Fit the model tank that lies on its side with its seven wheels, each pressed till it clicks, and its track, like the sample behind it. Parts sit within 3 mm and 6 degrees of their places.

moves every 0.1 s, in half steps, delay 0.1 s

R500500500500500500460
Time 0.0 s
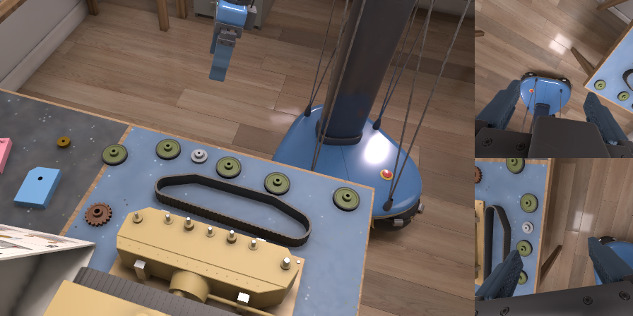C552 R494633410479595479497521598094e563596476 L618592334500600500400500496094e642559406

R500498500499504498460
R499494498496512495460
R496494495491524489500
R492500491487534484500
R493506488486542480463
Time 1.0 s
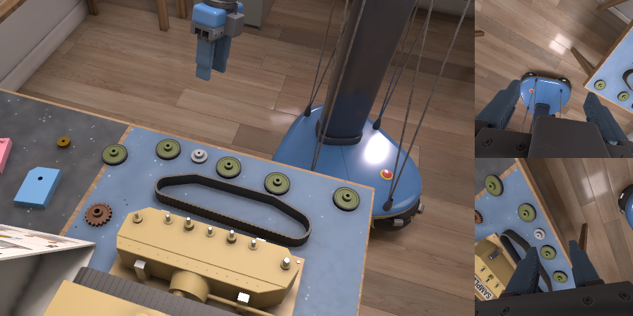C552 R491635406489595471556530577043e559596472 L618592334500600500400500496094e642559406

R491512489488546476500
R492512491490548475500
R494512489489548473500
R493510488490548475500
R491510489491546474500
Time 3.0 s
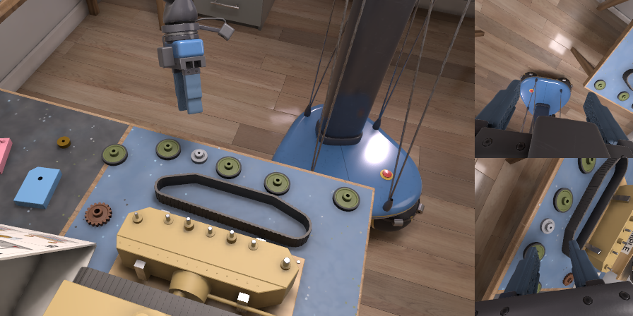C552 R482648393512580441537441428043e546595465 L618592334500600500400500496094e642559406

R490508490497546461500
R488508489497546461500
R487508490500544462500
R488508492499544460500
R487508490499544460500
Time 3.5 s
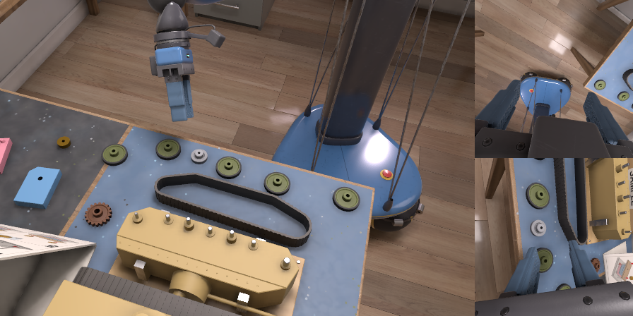C552 R479650390514574435486436424043e542594463 L618592334500600500400500496094e642559406

R487508490499542460500
R487506490499542460500
R487508490497544458500
R485508491499542457500
R487508493499542457500
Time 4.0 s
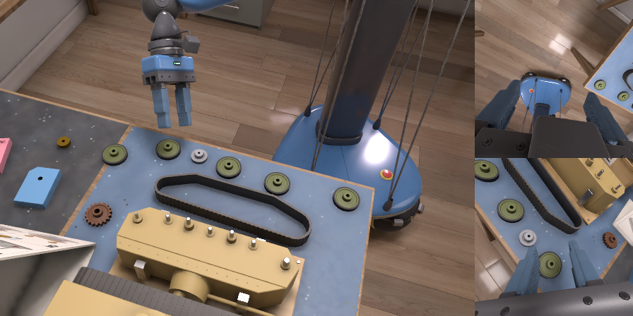C552 R475653387513567427430454445043e538594462 L618592334500600500400500496094e642559406

R488508492498542456500
R488510492498540456500
R488508492499536460500
R493508495498530466500
R495508497497524474500
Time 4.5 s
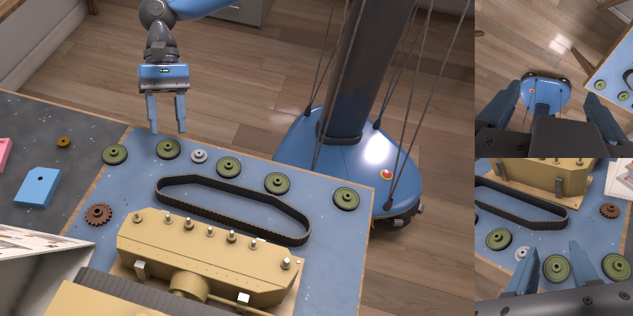C552 R471655385511560421403488477043e534592461 L618592334500600500400500496094e642559406

R497506500499516483500
R498502501500510490500
hold
hold
R500500500500498500487
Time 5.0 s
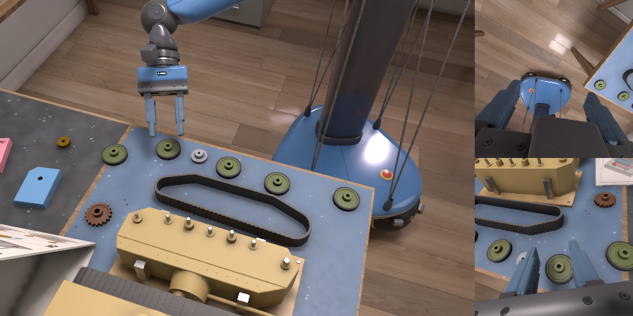C552 R471656384509558419401500489043e534592461 L618592334500600500400500496094e642559406

R500508500
R499518498501500502500
R500526500
R500528500
R500526500
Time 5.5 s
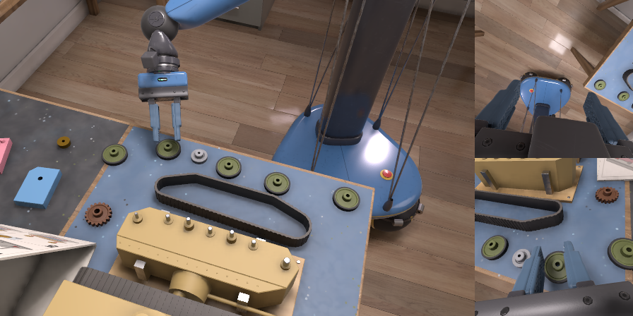C552 R471661384509559420401500488030e532592460 L618592334500600500400500496094e642559406

R500520500
R500514500
R500508500500500500470
hold
R498502501
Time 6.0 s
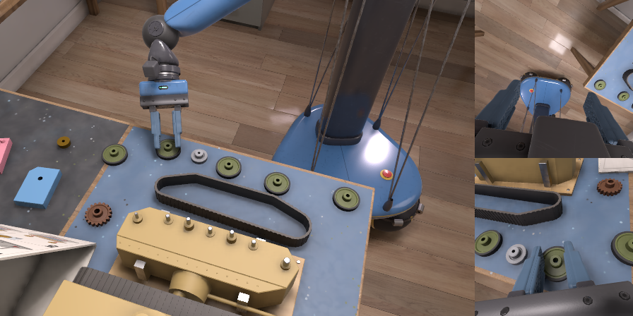C552 R470665384509559420401500488030e528590458 L618592334500600500400500496094e642559406

hold
hold
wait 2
R502486499
R502468493
R505446478
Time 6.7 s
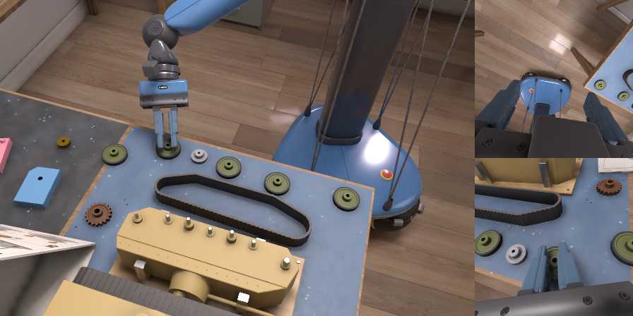C552 R470664384509559420401500488016e529591459 L618592334500600500400500496094e642559406

R510432458 L501498502
R512426439500504500500
R514432425499506498500
R513438417497508500500
R510442414498508501500
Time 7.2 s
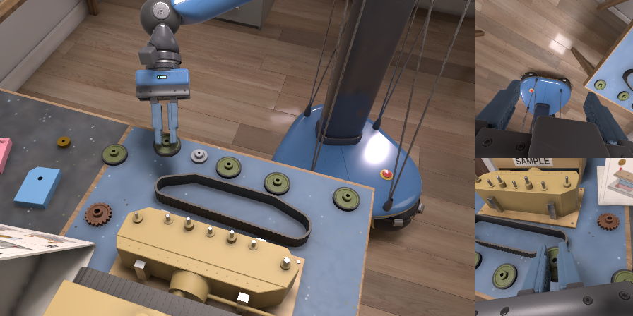C552 R473647371508559420400500491016e535592457 L618592334500600500400500496094e642559406

R509452410500508500500
R511464406500510500500
R513478405498510501500
R513490407498508501500
R510498420500506500500
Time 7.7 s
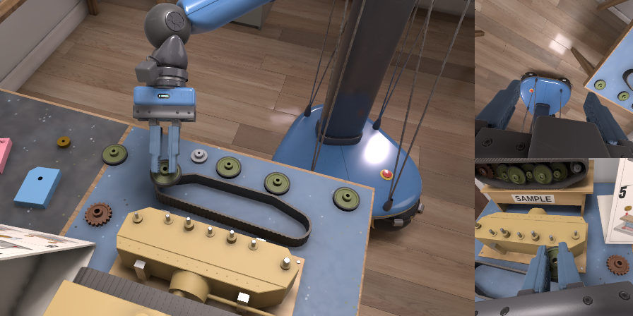C552 R476635345500559419400500499016e533589447 L618592334500600500400500496094e642559406

R508504440
R503506469
R501502492
hold
hold
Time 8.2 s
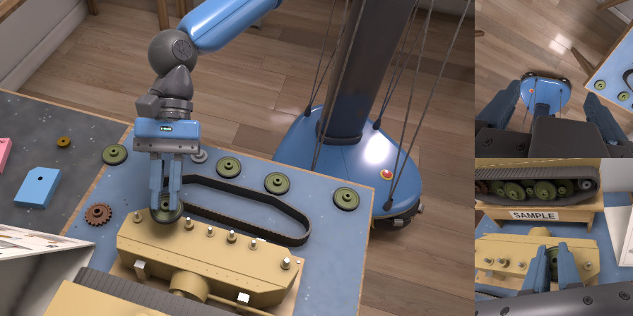C552 R478636331498559419400500502016e530585438 L618592334500600500400500496094e642559406

hold
R500502500
hold
hold
R498514501
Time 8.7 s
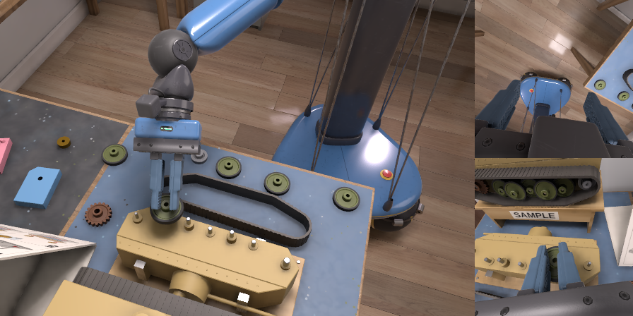C552 R478636331498559419400500502016e530585438 L618592334500600500400500496094e642559406

R498530504
R498528504
R500518503
R500514500
R500514500
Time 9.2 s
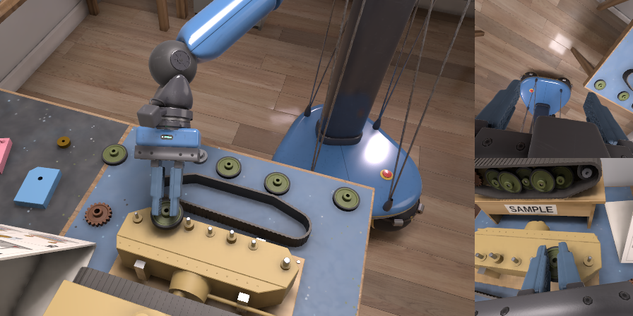C552 R477641332498559419400500502016e529584437 L618592334500600500400500496094e642559406

R500516500
R500518500
R501520502
R501530502
R501536502
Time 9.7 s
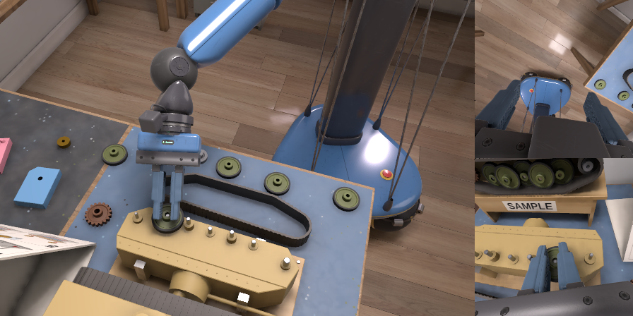C552 R477644332498558418400499502016e527583436 L619592335500600500400500496094e642559406

R501542502
R500542500
hold
hold
hold
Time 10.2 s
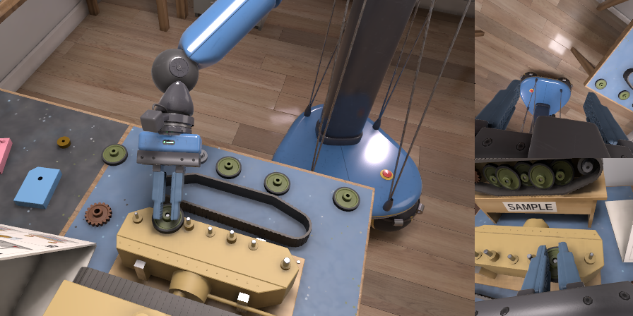C552 R477645332498556417400499502016e526582435 L619592336500600500400500496094e643559406

R500528500
R500516500
R502506499
R500498500
R500496500
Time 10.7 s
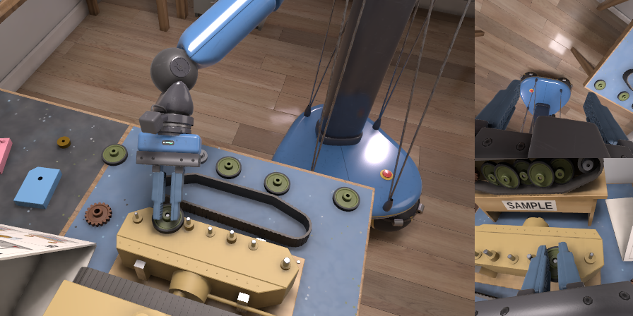C552 R477645332498558419400500502016e528584436 L618592334500600500400500496094e642559406

hold
hold
hold
R500496500500502500511
R500498500
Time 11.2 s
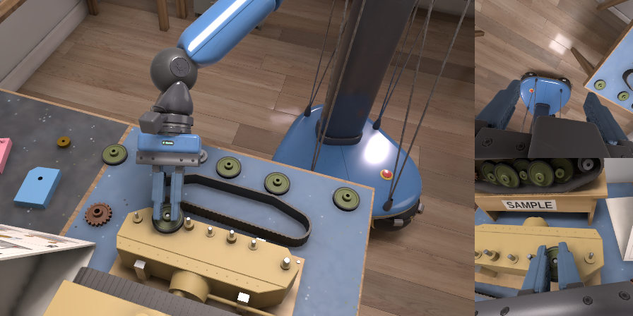C552 R477645332498559419400500502016e528584436 L618592334500600500400500496094e642559406

hold
hold
hold
hold
hold
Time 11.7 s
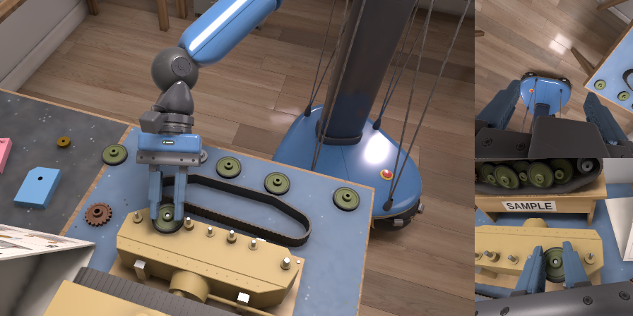C552 R477644331497559419400500503027e528584436 L618592334500600500400500496094e642559406

hold
hold
R503488503
R505474503500498500500
R518466506500496500500
R536466512500496500516
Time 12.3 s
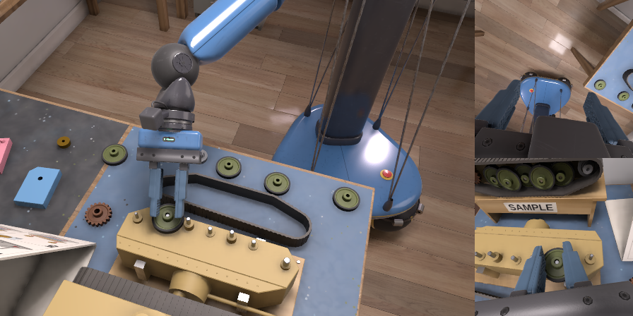C552 R478642332498559419400500502027e529585438 L618592334500600500400500496094e642559406

R562482519500492500500
R581500527500490500500
R591516529500490500500
R594524530500488500500
R594524527500488500500
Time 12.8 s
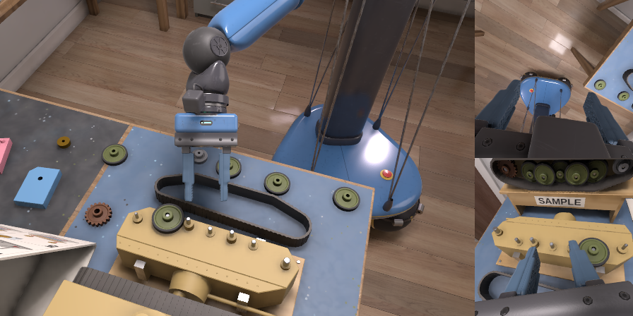C552 R496639338503559419400499495043e541592448 L618592334500600500400500496094e642559406

R595520526500488500500
R597518524499488498500
R599516523499488498500
R597518524500488500500
R594524524500490500500
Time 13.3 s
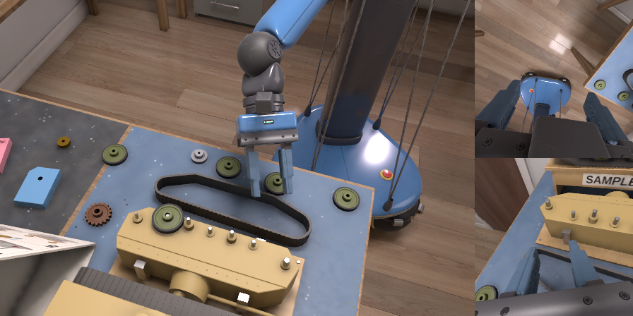C552 R520644344512559420401499485043e553596461 L618592334500600500400500496094e642559406

R591530527502490499500
R591532529502488499500
R586534530499488498500
R581538530499488498500
R569534524500492500500
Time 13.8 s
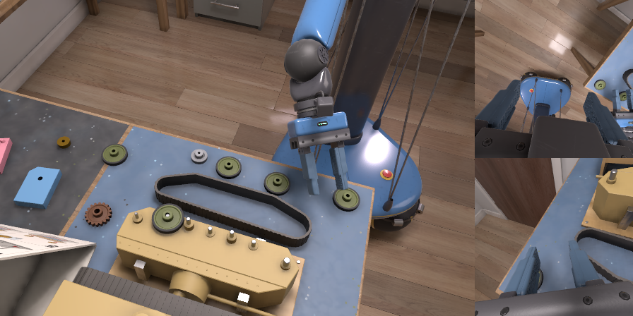C552 R548653352521560422403500474043e558596471 L618592334500600500400500496094e642559406

R551526518
R530518512
R511508504
R503502500
hold
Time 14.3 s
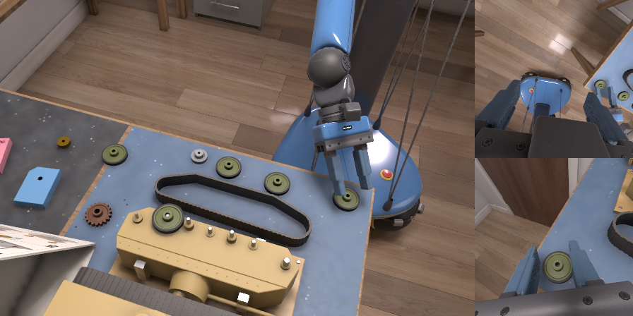C552 R560660357523560423404499471043e559596475 L618592334500600500400500496094e642559406

hold
hold
R498508501500500500487
R498516501
R497520500
R499520498
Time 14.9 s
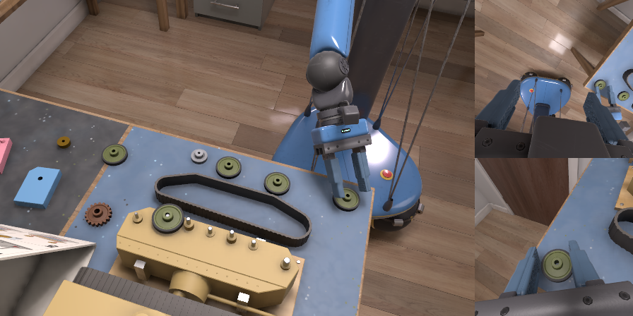C552 R560662357523560423404500471041e559596475 L618592334500600500400500496094e642559406

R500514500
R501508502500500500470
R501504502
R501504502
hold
